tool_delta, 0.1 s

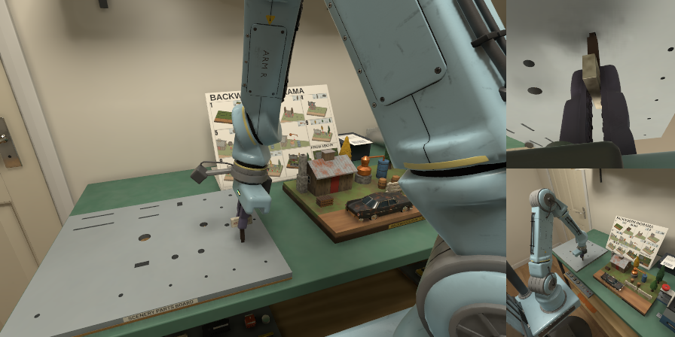R -34 301 457, -20 98 -7, 30 0 -95, 7. Base. Camera 370, -1 39 92, 100 3 0

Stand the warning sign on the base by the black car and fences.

R506499477500500500498
